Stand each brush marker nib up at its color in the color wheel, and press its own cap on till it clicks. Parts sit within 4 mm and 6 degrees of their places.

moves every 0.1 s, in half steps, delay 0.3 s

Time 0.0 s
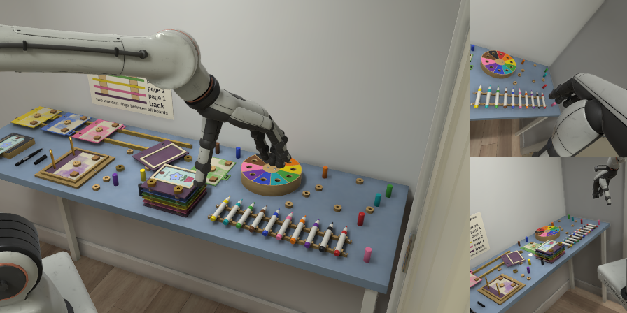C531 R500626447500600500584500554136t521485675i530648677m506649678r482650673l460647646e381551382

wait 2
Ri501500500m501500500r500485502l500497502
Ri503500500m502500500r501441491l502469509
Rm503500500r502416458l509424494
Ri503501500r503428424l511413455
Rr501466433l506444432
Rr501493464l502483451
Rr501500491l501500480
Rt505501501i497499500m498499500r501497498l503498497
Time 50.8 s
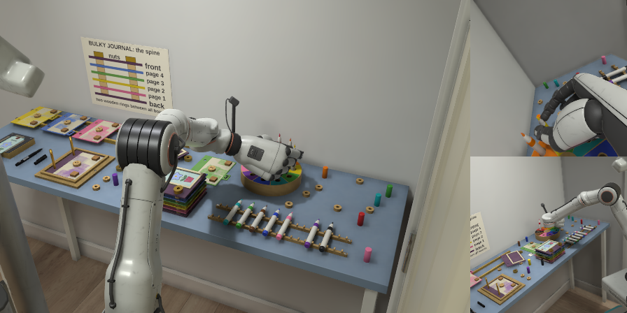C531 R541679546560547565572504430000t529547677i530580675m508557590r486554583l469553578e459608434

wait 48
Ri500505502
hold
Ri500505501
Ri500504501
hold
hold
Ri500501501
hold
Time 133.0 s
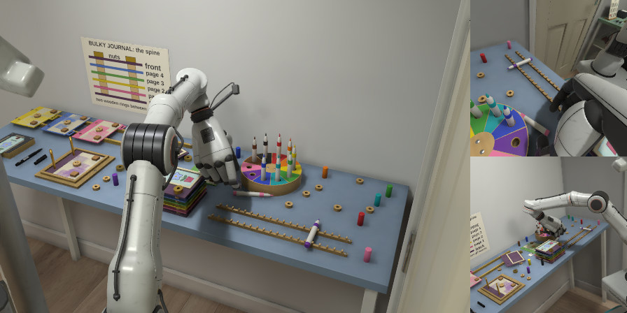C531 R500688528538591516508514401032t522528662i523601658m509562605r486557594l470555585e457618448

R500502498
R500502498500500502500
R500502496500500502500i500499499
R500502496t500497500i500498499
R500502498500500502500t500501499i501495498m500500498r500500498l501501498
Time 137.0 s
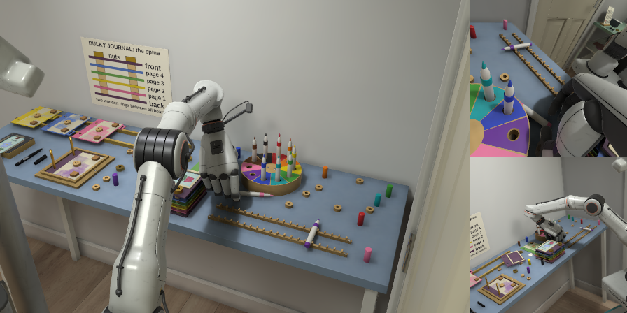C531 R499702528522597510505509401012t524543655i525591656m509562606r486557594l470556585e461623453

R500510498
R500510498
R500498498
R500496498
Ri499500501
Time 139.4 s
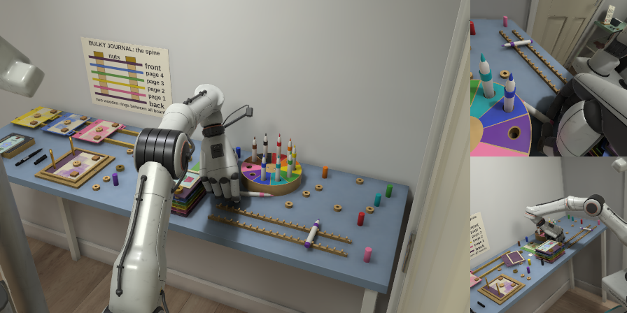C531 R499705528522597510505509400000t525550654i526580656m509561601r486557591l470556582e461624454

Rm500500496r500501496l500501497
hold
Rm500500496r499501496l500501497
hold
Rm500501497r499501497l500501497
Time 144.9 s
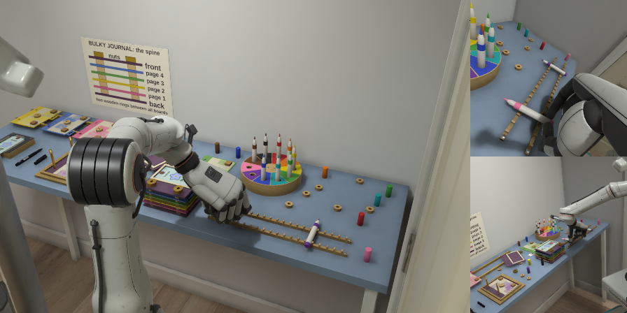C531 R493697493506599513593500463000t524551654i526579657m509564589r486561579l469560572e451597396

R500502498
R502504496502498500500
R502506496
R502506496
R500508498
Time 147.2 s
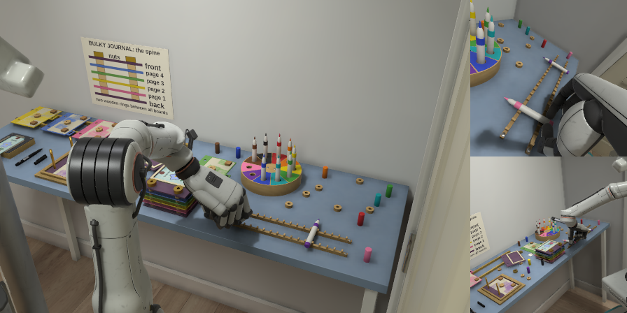C531 R493700493505599514593500464003t524548655i526581657m509564589r486561579l469560572e451597396

Rm500500508r500500506l500500505
Rm500499508r500499504l501499503
Rm500500503r500500503l501500502
R500494500m500500503l501500502
R500486500m500500502r500500503l500500502
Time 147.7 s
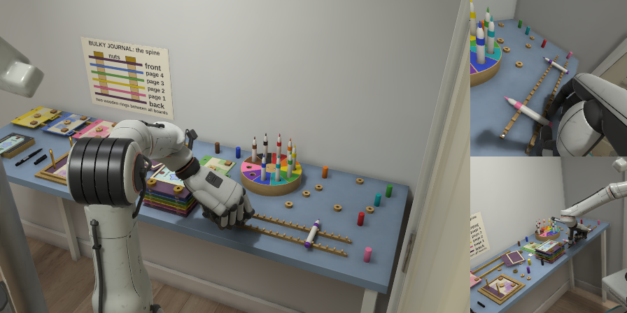C531 R493700493505599514593500464012t524543655i525590657m509563599r486558588l469556579e451597396

R502476500r499500503l500500503
R502468502
R506468512r500499502
R514470528l501499501
R516478530
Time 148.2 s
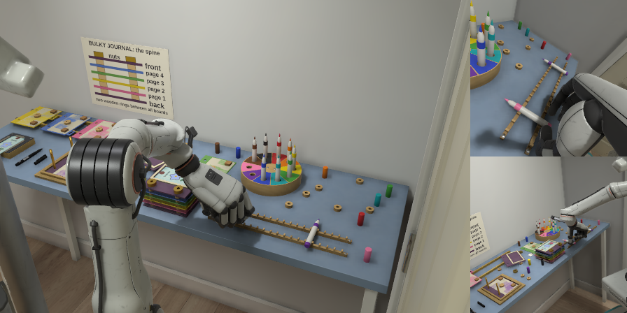C531 R493697493506599514593500464011t524544655i525590657m509562605r486558592l469556582e451597395

R512486524
R508492514
hold
hold
hold
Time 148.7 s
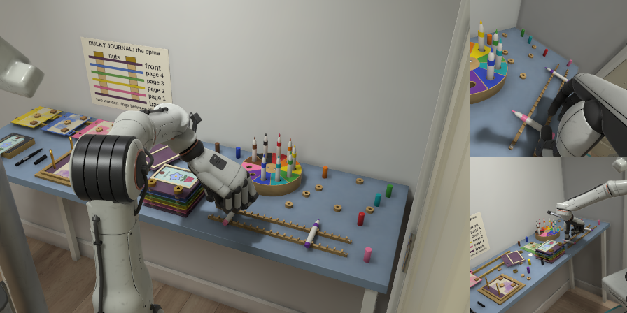C531 R496691499505599513593500464011t524544655i525590657m509562605r486557594l470555585e451597399

hold
Rt504498507i503494502m498497493r499498494l500499494
Rt507512505m498499492
Rt506513504i503493502m499499492r500498494
Rt503517501i502493501m500498493r500498494l501499497
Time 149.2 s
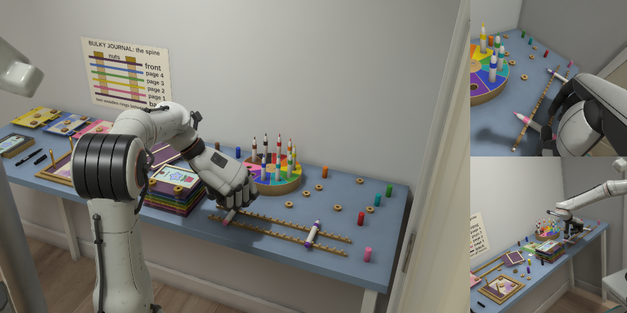C531 R496690500505599514593500464011t525543655i525590657m509562605r486557594l470555584e451597399

Rt501512501i502493501m500497494
Rt500507502i501493501
Rt500503503i501493501
Rt500500503
Rt500500503i500493500
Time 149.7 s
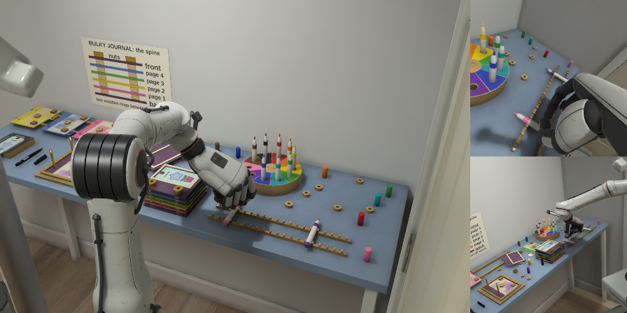C531 R496690500505599514593500464000t531561661i529579660m508558592r486553584l470554577e451597399

Rt499500503i499493500
Rt499500503i499493500
Rt499500503i499493500
Rt500500502i500493500
R500494500496500502500t500500502i500494500
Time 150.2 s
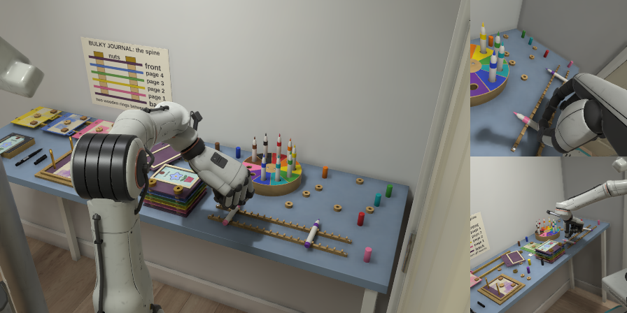C531 R496690500505599514593500464000t531558667i530575665m508557591r486553584l470553577e451597399

R502490504492502504500t500500502i500496501
R506486512484502506500t499500502i499498502
R510486520476502508500t499498503i500500502
R512490524472502510500t499496503i500502502
R512496524472504512500t499494504i500503503
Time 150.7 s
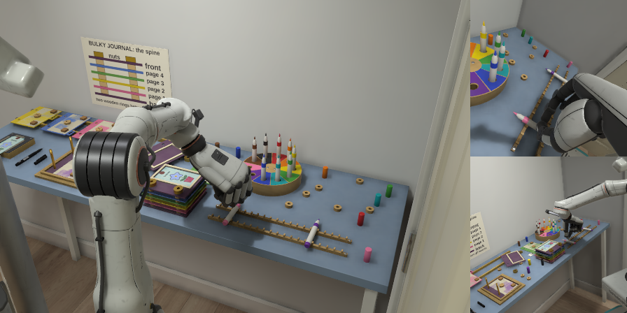C531 R496689500504599509593500463000t530555672i530573669m508557591r486553584l470553577e452597401

R512498524472504512500t499495503
R510500524470502512500i500503503
R512502524470502512500i500504503
R512504524472502512500i500504503
R512504524472502512500i500505503
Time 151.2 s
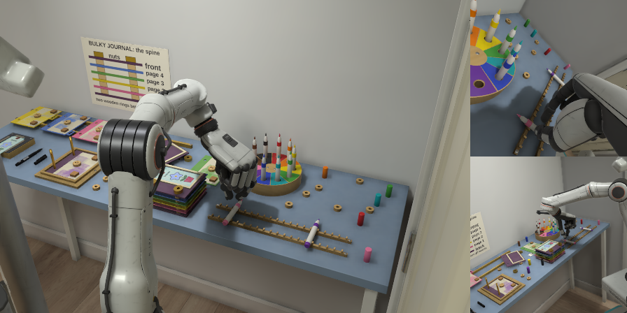C531 R498687506493598484592500461000t528548677i529576673m508557591r486553584l470553577e455602421

R512506524474502510500i500504502
R508508518482502508500
R504508510488502504500
R502504502494500502500
hold
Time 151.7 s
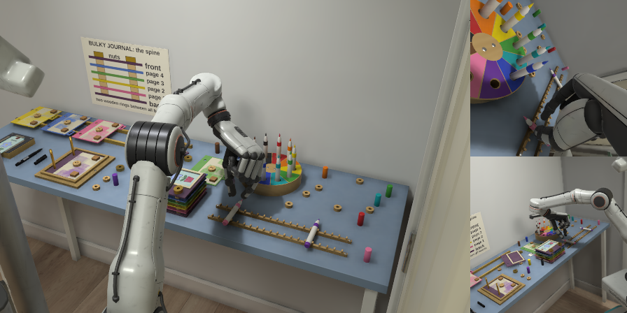C531 R501688511483590460591499459002t528547677i529583678m508557591r486553584l470553577e460615443

hold
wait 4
R498498498
hold
hold
hold
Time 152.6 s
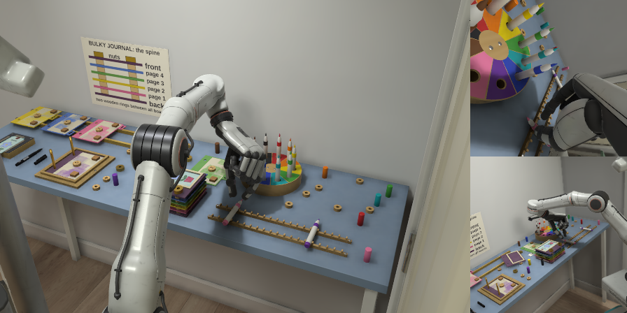C531 R501689512481588456591499459002t528547677i529584678m508557591r486553584l470553577e462619448

R500506496
R500514496
R502524496502500500500
R502530496
R500526496
R500516498
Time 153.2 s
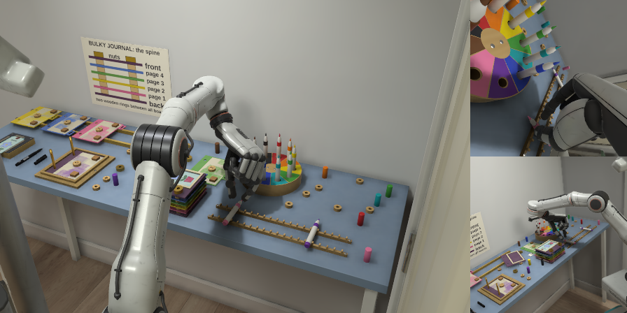C531 R501691512481588456591499459002t528547677i529584678m508557591r486553584l470553577e462619448

R500506498
hold
hold
Rt500504500i501496499
Ri501495498
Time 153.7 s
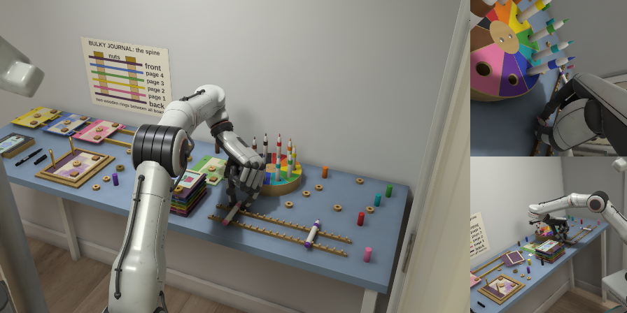C531 R501697512481588457591499459002t528547677i529584678m508557591r486553584l470553577e462619449

Rt500505500i501495498
Rt500506499i500495498
Rt501508498i500495498
Rt502509498
Rt502509498
hold
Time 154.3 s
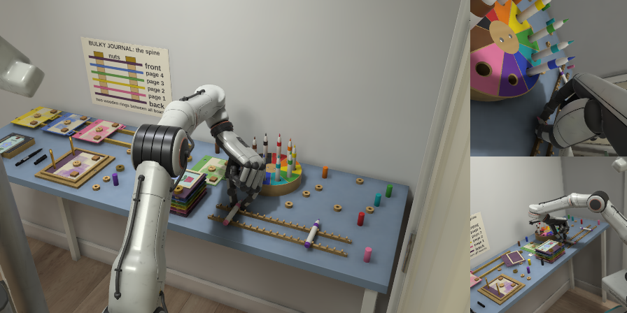C531 R501697512481588457591499459000t529550678i531580676m508557591r486553584l470553577e462619449

Rt502509498
hold
hold
R500488498
R500474498502500500500
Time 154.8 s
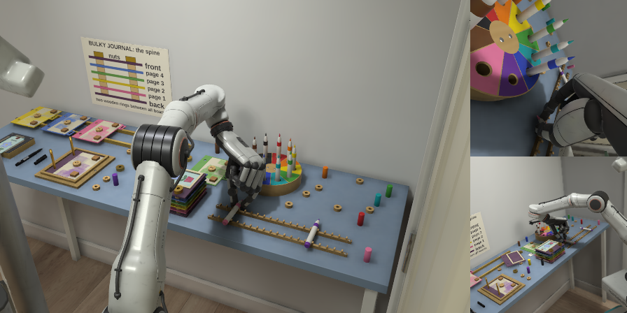C531 R501697512481588457591499459000t530552678i531580676m508557591r486553584l470553577e462619449

R500456500510504494500
R500448504518506486500
R498450512524508480500
R498460518526508478500
R500466520528508478500
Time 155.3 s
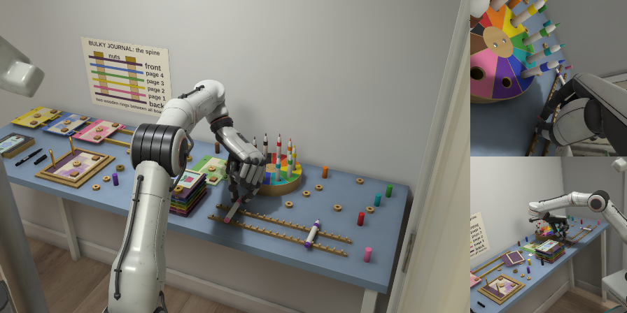C531 R501692512482590460591499458000t530553678i531581677m508557591r486553584l470553577e461618447

R500470518528508480500
R500472518528510480500
R500476520528510478500
R500478520528510478500
R500478518528508478500
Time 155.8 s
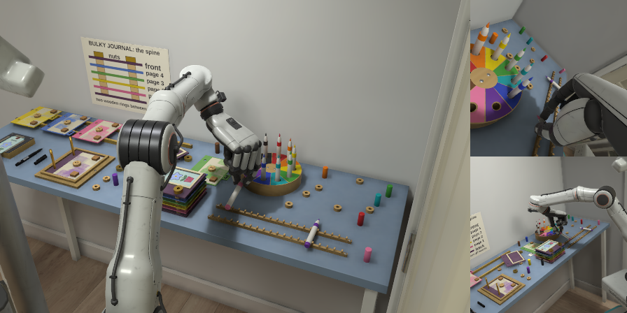C531 R502682519498599484586493450000t530553678i531581677m508557591r486553584l470553577e457611439

R500480518526508478500
R498482520526508478500
R500484520528510478500
R498484520528510480500
R500484520528508480500
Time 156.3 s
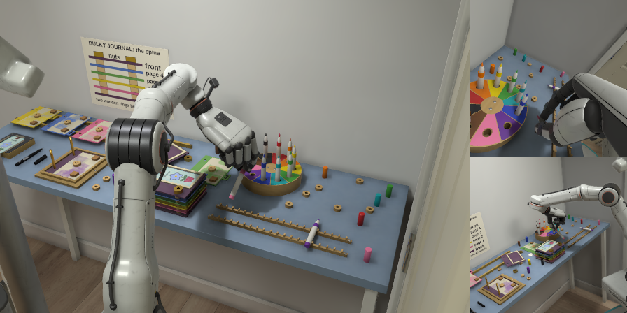C531 R503677526519598508580490440000t530553678i531581677m508557591r486553584l470553577e454608433

R500486520528508478500
R500486522528510478500
R500486524528510478500
R500488526526508478500
R502488526526508478500
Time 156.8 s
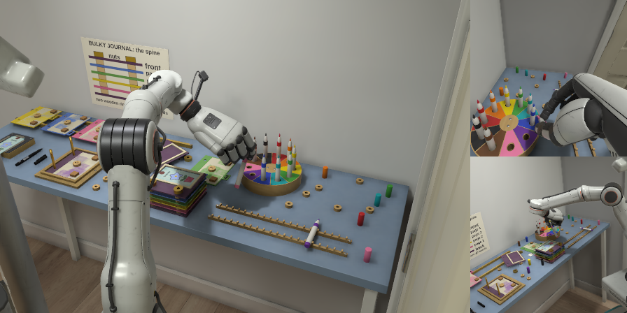C531 R504672533539587530572491431000t530553678i531581677m508557591r486553584l470553577e451606431

R502488528528508480500
R502488532528508480500
R502492536526508480500
R502498536524508480500
R502508524518506486500
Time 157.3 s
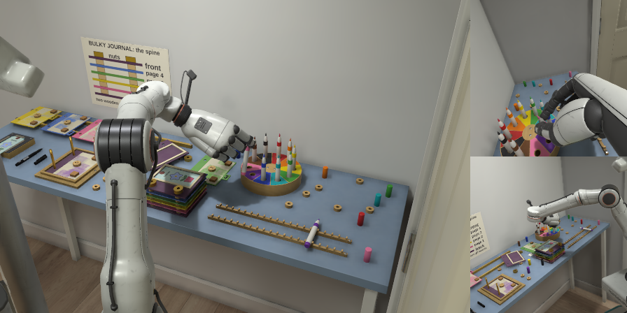C531 R505668542558567545564495424000t530553678i531581677m508557591r486553584l470553577e449608434

R502516510510504492500
R502510502506500496500
hold
hold
R500498496
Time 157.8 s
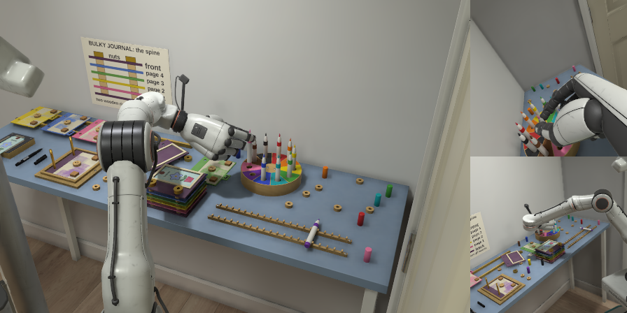C531 R507668550570549551559501419000t530553678i531581677m508557591r486553584l470553577e447613442

hold
R500500496
R498504496
R498506498
R500508498
R500510498
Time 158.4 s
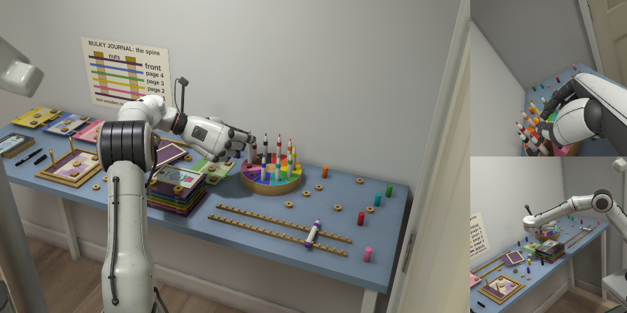C531 R507669550570548552559501419000t530553678i531581677m508557591r486553584l470553577e447613442

R500510496
R500510498
R500510498
R500510498
R500508496
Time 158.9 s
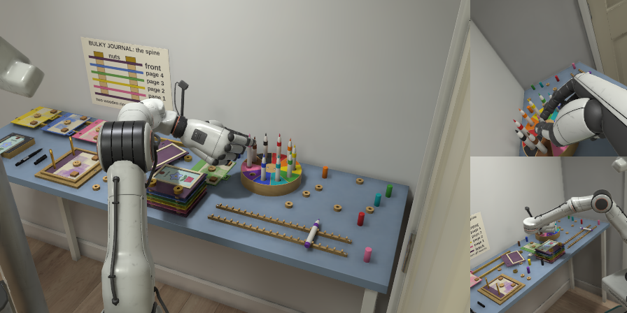C531 R507672550570548552559501419000t530553678i531581677m508557591r486553584l470553577e447614443

R500508496
R500510498
R500510498
R500510498
R500508496
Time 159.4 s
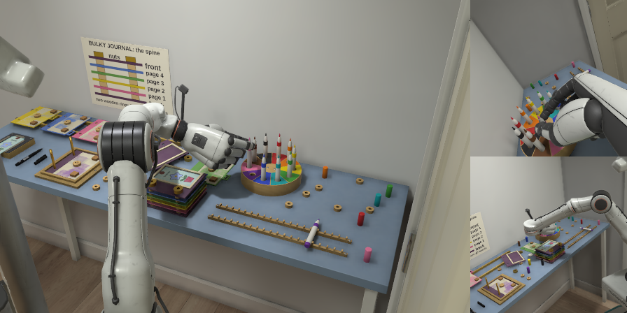C531 R507675550570548552559501419000t530553678i531581677m508557591r486553584l470553577e447614443

R500508496
R500508498
R500508498
R500506498
hold
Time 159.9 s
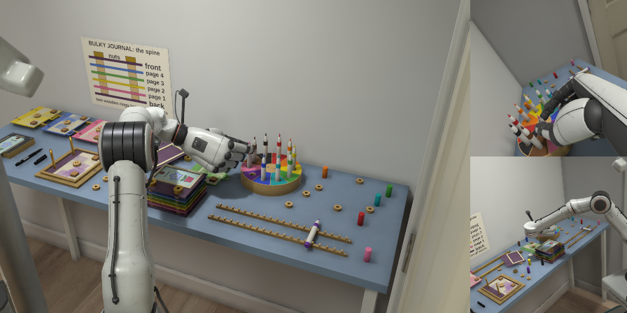C531 R507678550570548552559501419000t530553678i531581677m508557591r486553584l470553577e447615444

hold
Rt502498499i500502500
Rt503498499i499502500
Rt504498499i499502500
Rt503496500i499502500
R500498498502502500500t499494501i500502500
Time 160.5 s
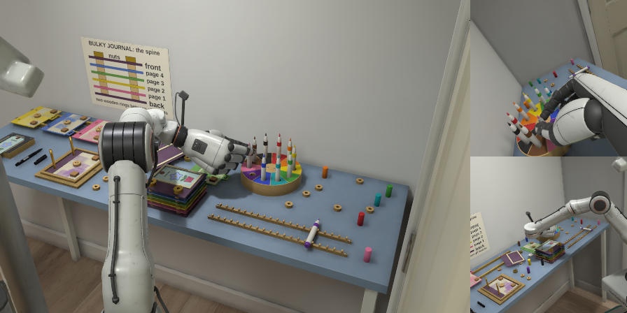C531 R506679550570548552559501419000t531553678i531581677m508557591r486553584l470553577e447615445

Rt497495501i501502500
Rt495498500i500501500
Rt496501500i499498500
Ri499498500
Rt499501500i500498500
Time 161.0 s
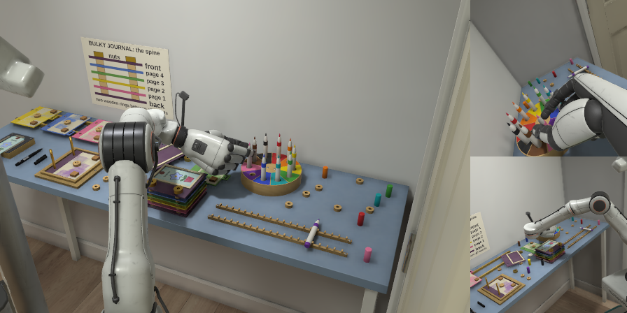C531 R506680550571548552558502419003t533546678i530585677m508557591r486553584l470553577e447616445

Ri500499500
Ri500499500
R502494498
R502482498
R502466496498498502500
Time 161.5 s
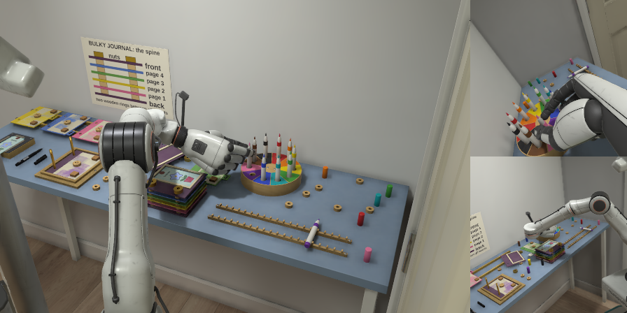C531 R506680550571548552559502419002t529547677i530583677m508557591r486553584l470553577e447616445

R510442484494496506500
R522426472488496512500
R536440454480494516500
R546464442474492520500
R550482438472490522500
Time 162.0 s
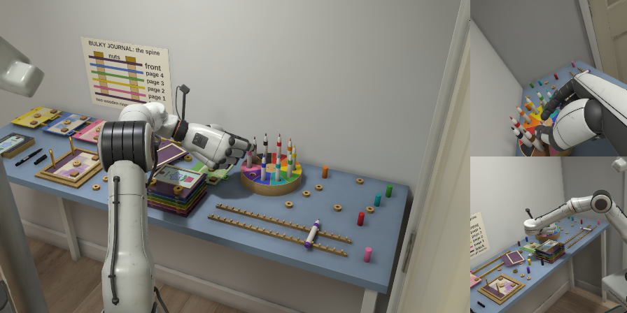C531 R507673549569550552560501420001t529548677i530582677m508557591r486553584l470553577e447613442

R548486442472490522500
R546492446472492520500
R544494448472492520500
R542496450472492522500
R542494452472492522500
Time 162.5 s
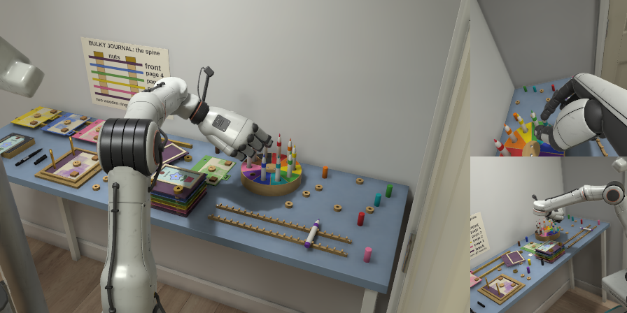C531 R518665535553573543567495426001t529548677i530582677m508557591r486553584l470553577e453605427

R542496454472492520500
R542498454472492520500
R542498454472492522500
R542500454470490522500
R540500456472490520500
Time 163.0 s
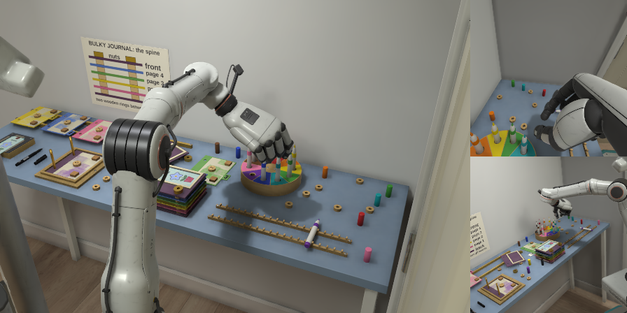C531 R529665521533591525574491434001t529548677i530582677m508557591r486553584l470553577e458603422

R542502456472490520500
R542504456472492520500
R542510454470492520500
R542518454472490520500
R540528454472490522500
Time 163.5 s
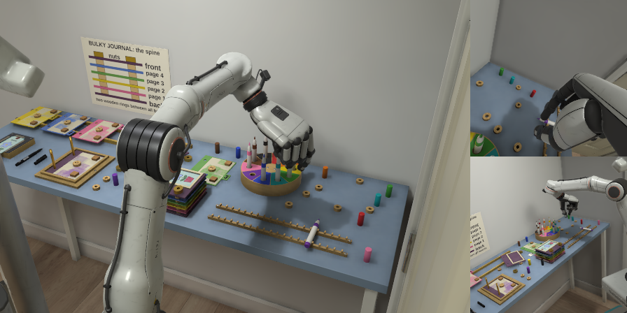C531 R539666508512599502582491443001t529548677i530582677m508557591r486553584l470553577e464604424

R538540458472490522500
R534552464472490520500
R526566472472490518500
R518574482474492518500
R510562490482494512500
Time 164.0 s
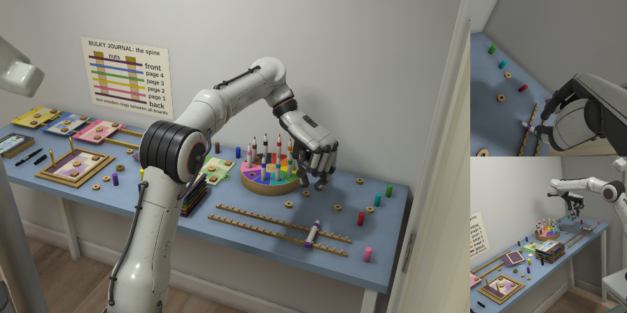C531 R549672495492597476588495453001t529548677i530582677m508557591r486553584l470553577e472609430

R504540496490496506500
R500518498
hold
hold
hold
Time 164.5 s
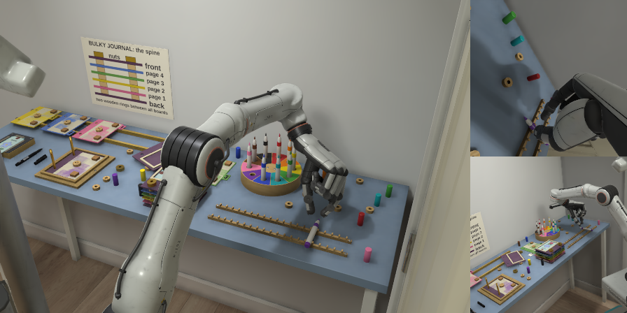C531 R553688490482588457591499460001t529548677i530582677m508557591r486553584l470553577e479616438

R500506498
R500516498
R500526498502500502500
R502530498
R500526498
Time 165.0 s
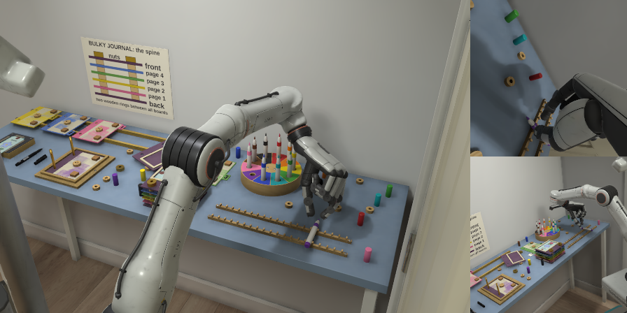C531 R553690490482588456592499460001t529548677i530582677m508557591r486553584l470553577e479617439

R500518498
hold
R500500498
hold
hold
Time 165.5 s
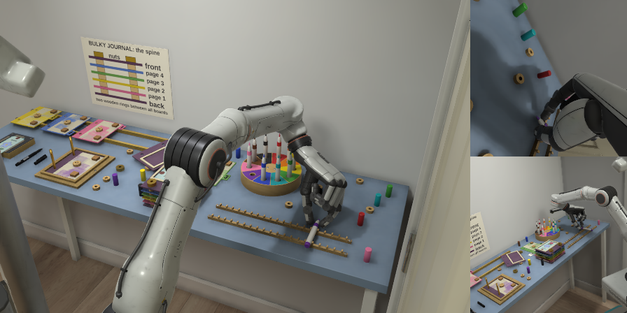C531 R553697490481588457592500460001t529548677i530582677m508557591r486553584l470553577e480617440

Rt499505500i500495498
hold
Rt499505499i500495498
Rt500507499i500495498
Rt502509498
hold
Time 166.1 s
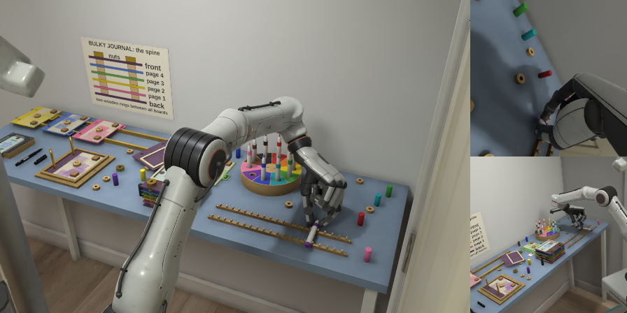C531 R553697490481588457592500460000t528550678i530579675m508557591r486553584l470553577e480617440

Rt502509498i500495498
Rt502509498
hold
hold
R500486498
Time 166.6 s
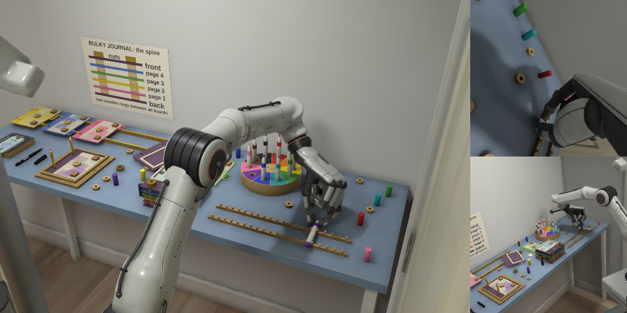C531 R553697490481588457592500460000t529552678i530580675m508557591r486553584l470553577e480617440

R500470498502502498500
R496448498508504494500
R490430496516506488500
R482420498522506482500
R474420504526508480500
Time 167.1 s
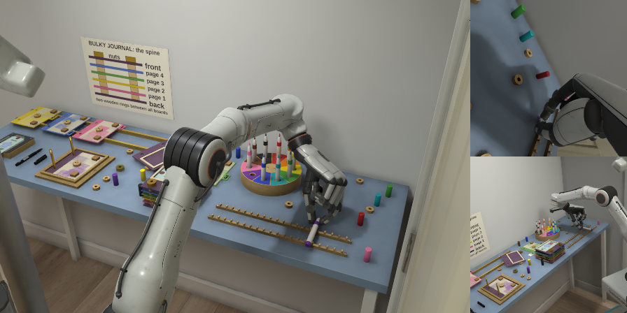C531 R553694490481589458591500459000t530553678i531580676m508557591r486553584l470553577e480617439

R462430510526510480500
R456442512526510478500
R448456516528510478500
R444466518528510480500
R444476520526510480500
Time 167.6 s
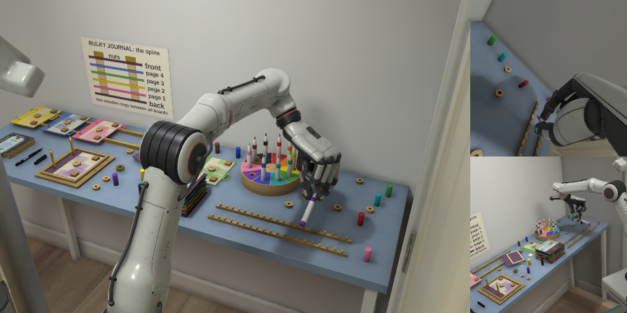C531 R548675493494597478588495452000t530553678i531580676m508557591r486553584l470553577e471607427

R446480522526510480500
R448482526528510480500
R452482530528508478500
R456484534528508478500
R460484536528510480500
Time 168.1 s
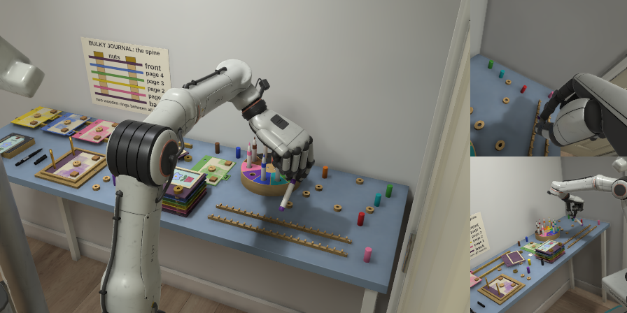C531 R534667500514599502581490443000t530553678i531580676m508557591r486553584l470553577e460601416

R462486538528510480500
R462486540528508480500
R464488544528508480500
R468488548528510480500
R468490550528510480500
